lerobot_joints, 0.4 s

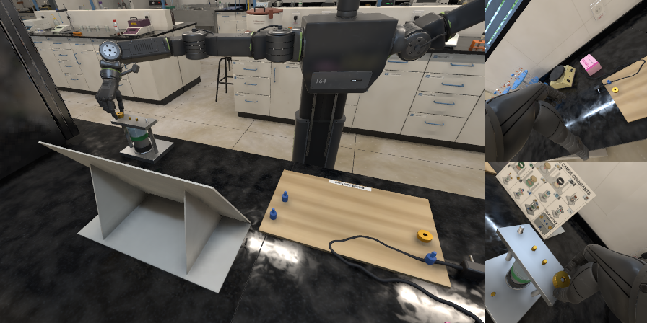R joints 89 103 -89 45 123 -72 -62, 256 -767 1060, 1 1 -100, 100 -2 1, 17, tips 12 17 105, 12 56 106, 6 38 58, -9 34 52, -18 34 47. L joints -6 117 29 121 99 -66 46, 443 290 1239, 0 0 -100, -100 0 0, 81, tips 13 10 103, 18 -89 104, 3 -90 105, -11 -90 102, -24 -88 86. Torso joints 772. Base. Camera 993 -233 1424, -79 -11 -60, -11 99 -5
{"right_j1.pos": 89.4, "right_j2.pos": 103.2, "right_j3.pos": -88.7, "right_j4.pos": 44.8, "right_j5.pos": 122.6, "right_j6.pos": -71.7, "right_j7.pos": -62.3, "right_grip.pos": 21, "right_thumb_x.pos": 11.7, "right_thumb_y.pos": 17.0, "right_thumb_z.pos": 104.8, "right_index_x.pos": 12.5, "right_index_y.pos": 55.7, "right_index_z.pos": 105.7, "right_middle_x.pos": 5.5, "right_middle_y.pos": 37.7, "right_middle_z.pos": 58.3, "right_ring_x.pos": -8.5, "right_ring_y.pos": 34.4, "right_ring_z.pos": 51.6, "right_little_x.pos": -17.8, "right_little_y.pos": 33.8, "right_little_z.pos": 47.1, "left_j1.pos": -5.8, "left_j2.pos": 117.5, "left_j3.pos": 29.3, "left_j4.pos": 121.4, "left_j5.pos": 99.2, "left_j6.pos": -65.8, "left_j7.pos": 46.0, "left_grip.pos": 100, "left_thumb_x.pos": 12.6, "left_thumb_y.pos": 10.3, "left_thumb_z.pos": 103.3, "left_index_x.pos": 17.7, "left_index_y.pos": -89.0, "left_index_z.pos": 104.3, "left_middle_x.pos": 3.4, "left_middle_y.pos": -89.5, "left_middle_z.pos": 105.3, "left_ring_x.pos": -10.6, "left_ring_y.pos": -90.1, "left_ring_z.pos": 102.1, "left_little_x.pos": -23.7, "left_little_y.pos": -87.9, "left_little_z.pos": 85.7, "t1.pos": 772.4, "forward.pos": 0.0, "left.pos": 0.0, "turn_left.pos": 0.0}

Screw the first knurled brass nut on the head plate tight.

{"right_j1.pos": 89.4, "right_j2.pos": 103.2, "right_j3.pos": -88.7, "right_j4.pos": 44.9, "right_j5.pos": 122.5, "right_j6.pos": -71.7, "right_j7.pos": -62.2, "right_grip.pos": 23, "right_thumb_x.pos": 1.6, "right_thumb_y.pos": 17.1, "right_thumb_z.pos": 105.0, "right_index_x.pos": 22.9, "right_index_y.pos": 56.4, "right_index_z.pos": 105.8, "right_middle_x.pos": 5.5, "right_middle_y.pos": 37.6, "right_middle_z.pos": 57.5, "right_ring_x.pos": -8.6, "right_ring_y.pos": 34.4, "right_ring_z.pos": 50.9, "right_little_x.pos": -18.1, "right_little_y.pos": 33.8, "right_little_z.pos": 46.4, "left_j1.pos": -5.8, "left_j2.pos": 117.5, "left_j3.pos": 29.3, "left_j4.pos": 121.4, "left_j5.pos": 99.2, "left_j6.pos": -65.8, "left_j7.pos": 46.0, "left_grip.pos": 100, "left_thumb_x.pos": 12.6, "left_thumb_y.pos": 10.3, "left_thumb_z.pos": 103.3, "left_index_x.pos": 17.7, "left_index_y.pos": -89.0, "left_index_z.pos": 104.3, "left_middle_x.pos": 3.4, "left_middle_y.pos": -89.5, "left_middle_z.pos": 105.3, "left_ring_x.pos": -10.6, "left_ring_y.pos": -90.1, "left_ring_z.pos": 102.1, "left_little_x.pos": -23.7, "left_little_y.pos": -87.9, "left_little_z.pos": 85.7, "t1.pos": 772.5, "forward.pos": 0.0, "left.pos": 0.1, "turn_left.pos": 0.0}
